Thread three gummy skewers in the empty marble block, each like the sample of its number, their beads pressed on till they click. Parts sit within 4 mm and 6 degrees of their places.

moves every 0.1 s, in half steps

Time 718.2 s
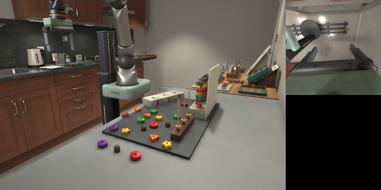C516 R410507458500600500451500413110e467442529

hold
R517502501498500496500
R544504500495500493500
R571504502495500491500
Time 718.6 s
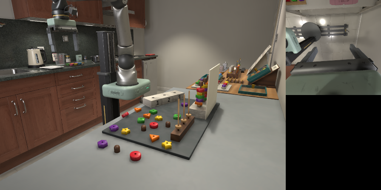C516 R417508459503600498451500413110e468441531

R594506503495500488500
R603508505493500489500
R606510507493500489500
R607512506493500486500
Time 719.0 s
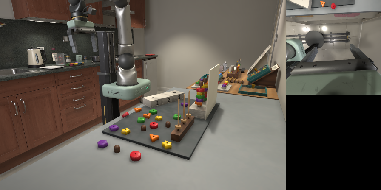C516 R439510460512599493451500413110e470437543

R606512504493500486500
R603512507495500488500
R605514509495500488500
R605516509493500486500
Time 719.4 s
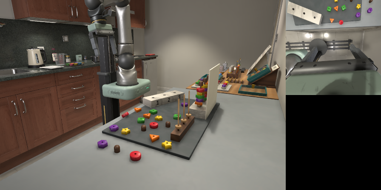C516 R463513461521597488451500413110e470435553

R605516509493502486500
R602516509493502489500
R603518510493500489500
R602520512493500486500
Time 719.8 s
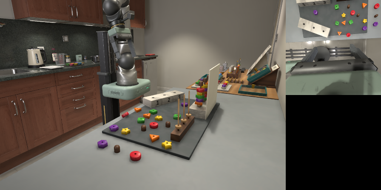C516 R486517464529594483450500413110e469435560

R602520512493500486500
R601522513493500486500
R601524513493500486500
R599524515493500489500
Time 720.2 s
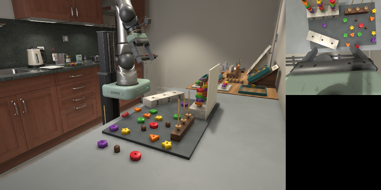C516 R508522466538590478450500413110e469435561

R599526515493500489500
R584524515495500488500
R561516511493500489500
R539510506495500493500
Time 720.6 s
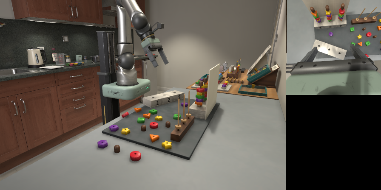C516 R524527469545586474450500413110e471435560

R520506504
R509504502
R502500501
hold
hold
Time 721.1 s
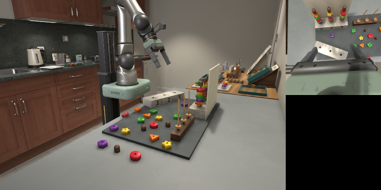C516 R526527470545585474450500414110e471435560

R500500500
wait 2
B500495500
B499484500
B498468501
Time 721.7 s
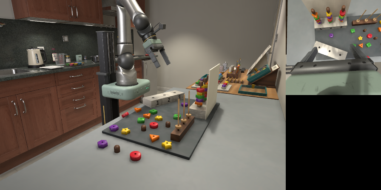C516 R525527468545585474450500414110e470435558

B498455501
B498447501
B498446501
B497450502
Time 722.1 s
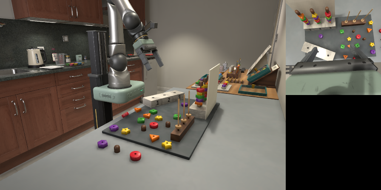C516 R514527449545585474450500413110e459435539

B498458502
B499471501
B499487500
hold
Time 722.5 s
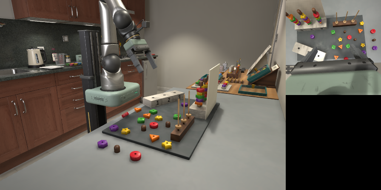C516 R506527437545585474450500413110e451435527

hold
hold
hold
hold
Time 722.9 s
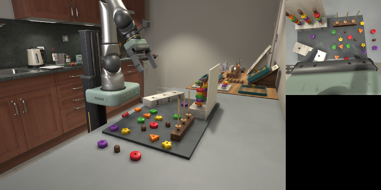C516 R507527438545585474450500413110e452435528

R517504486502500504500
R537508471504500508500
R553514458507500514500
R558514452510502519460
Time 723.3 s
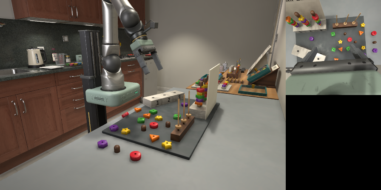C516 R514529433540589477450500413110e459436520

R563518449512502523460
R565520447511502525460
R562520447511502525460
R562520447511502522474
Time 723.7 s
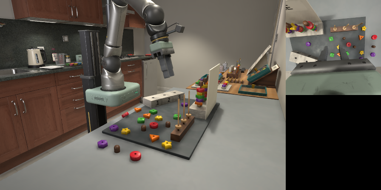C516 R528533421522596485449498414030e476442504

R561524449511500522500
R560526453511500522500
R546524463509502520500
R528520476507502516500
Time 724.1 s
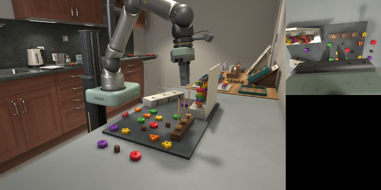C516 R540538411506600493449497414024e493455491

R513514487504500508500
R505510494
R501504498
hold
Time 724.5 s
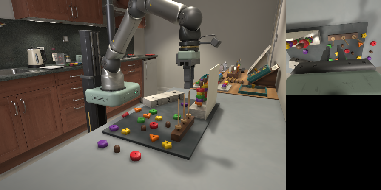C516 R542541409502600495449496414024e496459488

hold
hold
R501528498
R504556498502500501500
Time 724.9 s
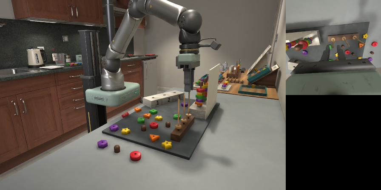C516 R542545409502600495449496414024e496460487

R503562497
R503550497
R501538498
R501526498
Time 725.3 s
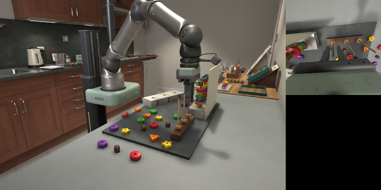C516 R543555409501600495449497414024e499463484

R500514500
R500508500
hold
hold
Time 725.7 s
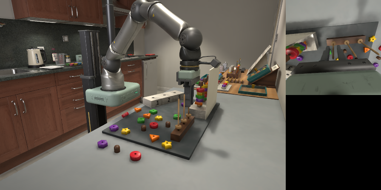C516 R543557409502600495449497414024e499464484

R500500500499500502476
hold
R500500500500500500500
hold
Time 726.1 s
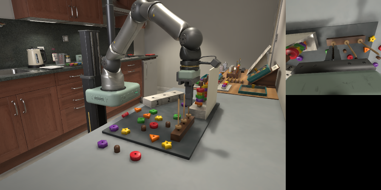C516 R543557409501600495449496414004e500464484

hold
hold
R499476502
R501454506
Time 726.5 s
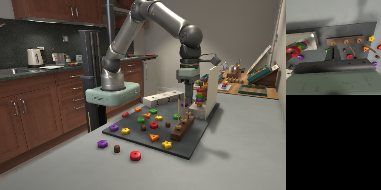C516 R543553409501600495449496414004e499463484

R500446518
R501454537
R499460567502500501500
R500466591
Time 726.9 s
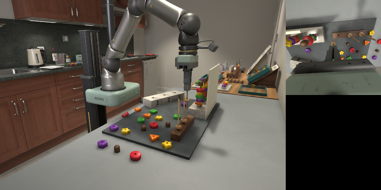C516 R543543420501600495449496414004e495456492

R501474602503500500500
R500484604504500501500
R500490607
R502492608
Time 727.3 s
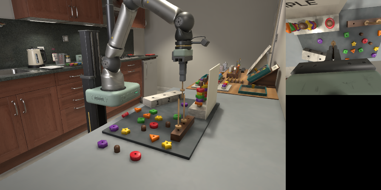C516 R543540443501600497449497414004e489446506

R500494607503500500500
R501496605
R501498605504500501500
R500498607
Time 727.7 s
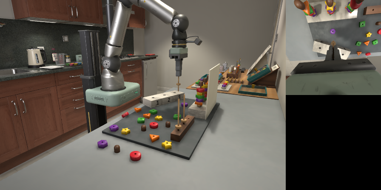C516 R543539467501600499449499414004e480441517

R502500608
R501502602502500501500
R502502577
R500502547503500500500
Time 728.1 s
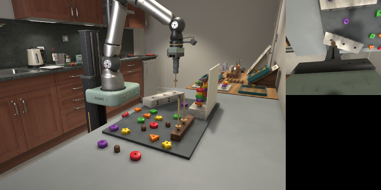C516 R543540486500600499449499414004e473438524

R501502524
R501500511
hold
hold
hold
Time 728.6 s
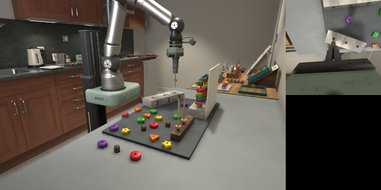C516 R543540488501600500449500414004e472437525

hold
hold
R498520499502500501500
R498536499500500503500
R500536500500500503500
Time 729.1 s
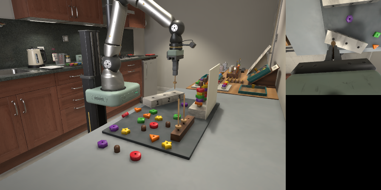C516 R543544488499600500449500414004e475438524

R500524500
R500514500
R500508500
R500508500
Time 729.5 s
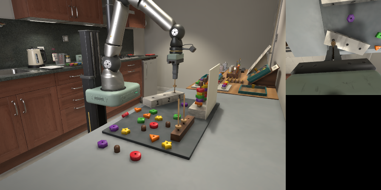C516 R543547488499600501449500414004e477439523

R500508500
R500504500
hold
hold
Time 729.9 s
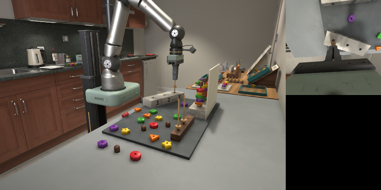C516 R543549488499600500449500414004e478439523

R500518500
R500532500
R500530500
R500520500
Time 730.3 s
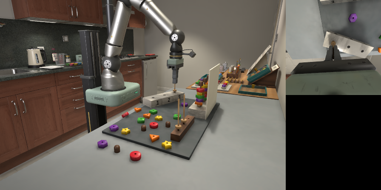C516 R543554488499600500449500414004e480440522

R500512500
R500506500500500500520
hold
hold
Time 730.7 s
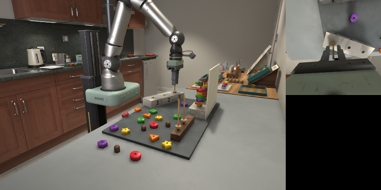C516 R543555488499600500449500414024e481440522

hold
hold
hold
R500472500
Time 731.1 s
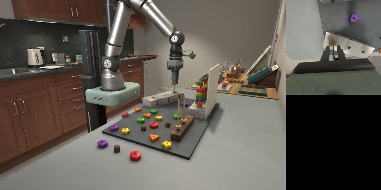C516 R543555488499600501449500414024e481440522

R501440498
R501414496498500499500
R501400493498500499500
R499392489498500499500
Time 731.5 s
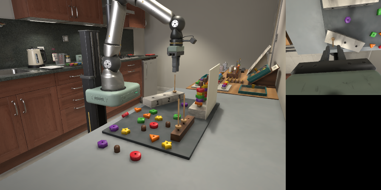C516 R543535487500600500449500414024e472437525

R498392480498500499500
R498398465498500499500
R497408448498500499500
R495430428
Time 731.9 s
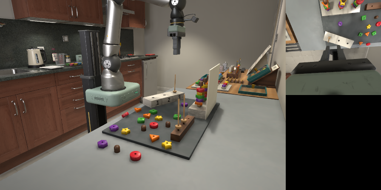C516 R542513478501600498449499414024e466436526

R493454408497500500500
R490480396
R488500392498500499500
R488516392497500497500
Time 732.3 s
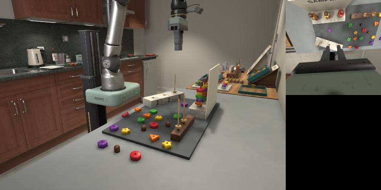C516 R540510455502600497449498414024e473438520

R490526393e547520459
R490534396
R490540399497500500500
R489544400496500499500
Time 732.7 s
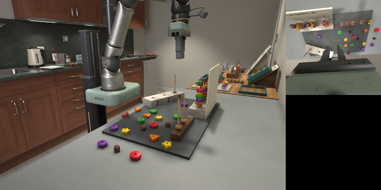C516 R538517432502600496449497414024e483444509

R489548403497500497500
R491552404497500497500
R490556406
R490560409497500497500
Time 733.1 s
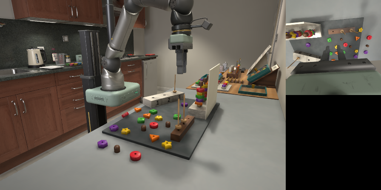C516 R536529411503600494449497414024e491452495

R491560414
R494550435
R498538459497500500500
R500524482
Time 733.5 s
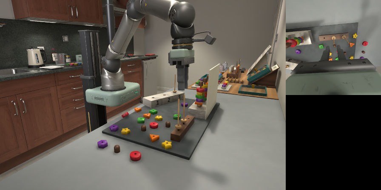C516 R534539399504600493449496414024e494461483

R501514493498500499500
R501506498
R500502500
hold
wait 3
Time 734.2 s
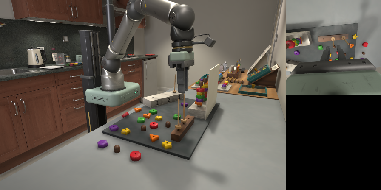C516 R535541398504600493449496414024e495462482

hold
hold
R504530498503500503500
R507556495503500505500
R508562494
